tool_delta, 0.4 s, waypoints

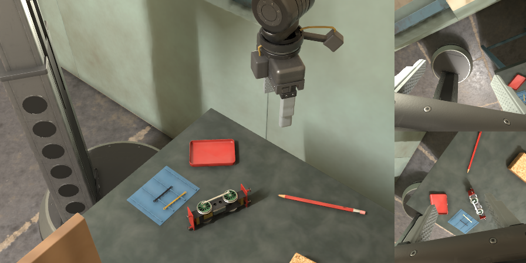R 99 657 685, 0 100 0, 21 0 -98, 80. L 69 538 1200, 0 100 0, 19 0 -98, 110. Camera 898, -5 72 69, 100 6 0

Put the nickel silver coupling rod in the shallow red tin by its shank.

R395529608500500480480 L499501500500500500500
